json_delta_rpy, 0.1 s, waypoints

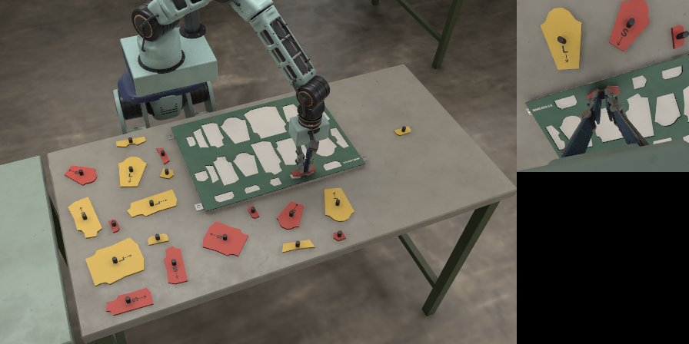R 514 296 45, 0 0 -100, -1 -100 0, 10. Base. Camera 1439 -222 1222, -61 24 -76, 35 93 2

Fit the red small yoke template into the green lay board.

{"arm": {"position": {"x": 0.2, "y": 0.0, "z": -2.6}, "rotation": {"roll": -0.1, "pitch": -0.3, "yaw": 0.6}, "grip": 0.00}, "base": {"forward": 0.3, "left": 0.1, "turn_left": 0.0}}
